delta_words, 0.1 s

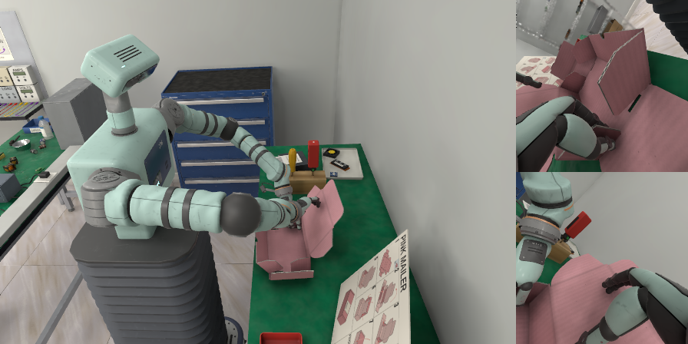R 118 775 915, 29 91 30, 62 -42 66, 81, tips 13 -10 103, 17 89 104, 5 87 106. L 67 900 1012, 25 97 0, -2 0 100, 0, tips 12 -30 104, 17 -38 104, 3 -40 104. Base. Camera 1745, -3 55 84, 100 6 0

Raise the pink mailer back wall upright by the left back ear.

R right 19 down 13 near 4 tipaway 0t501501500i500500500m499504499 L right 2 down 13 away 3 tipaway 0 open 1t507461475i497525483m501511492 B500500500
